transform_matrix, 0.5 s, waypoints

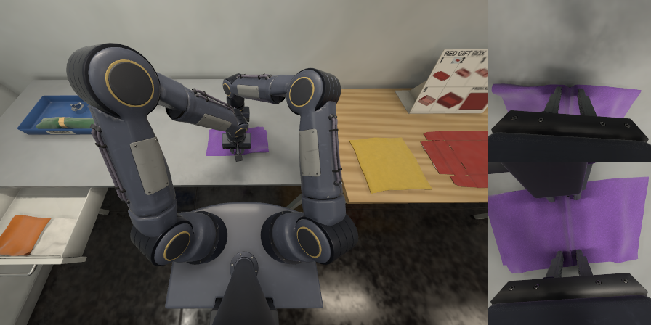R 520 32 866, -13 0 -99, -3 100 0, 25. L 409 29 865, 14 1 -99, -2 100 0, 32. Base. Head 0 63. Camera 36 0 1487, 45 0 -89, 0 -100 0
right matrix: -0.991 -0.027 -0.134 0.520 -0.028 1.000 -0.001 0.032 0.134 0.003 -0.991 0.866; gripper: 0.025
left matrix: -0.990 -0.024 0.140 0.409 -0.023 1.000 0.006 0.029 -0.140 0.002 -0.990 0.865; gripper: 0.032
base: 0.000 0.000 0.000
head: -0.002 1.100

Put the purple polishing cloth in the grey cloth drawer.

right matrix: -0.990 -0.028 -0.138 0.519 -0.028 1.000 -0.001 0.032 0.138 0.003 -0.990 0.864; gripper: 0.019
left matrix: -0.990 -0.024 0.141 0.409 -0.023 1.000 0.003 0.029 -0.141 0.000 -0.990 0.863; gripper: 0.023
